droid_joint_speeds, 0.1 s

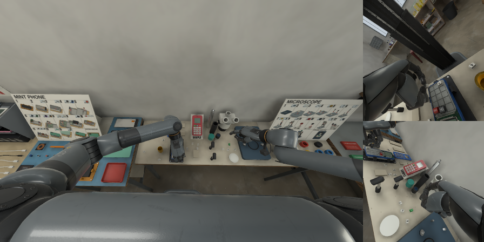R joints 17 96 -70 119 20 -6 50, 417 -327 133, -1 1 -100, 83 56 0, 0, tips 36 77 94, 30 110 121, 6 40 65, -13 37 60. L joints 36 32 -66 95 86 -84 -114, 352 18 60, 0 -21 -98, 98 17 -3, 0, tips 17 -36 108, 25 -55 109, 6 -44 67, -13 -41 60. Torso joints 774. Base. Camera 121 0 757, 56 1 -83, 2 -100 0

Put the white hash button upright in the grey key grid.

[0.00, 0.00, 0.00, -0.01, 0.00, 0.02, 0.00, 1.00, 0.000, 0.000, 0.000, 0.000, 0.000, 0.000, 0.000, 0.000, 0.000, 0.000, 0.000, 0.000, 0.00, -0.10, -0.04, -0.17, -0.02, 0.02, -0.12, 1.00, 0.000, 0.000, 0.000, 0.000, 0.000, 0.000, 0.000, 0.000, 0.000, 0.000, 0.000, 0.000, 0.000, 0.000, 0.000, 0.00]
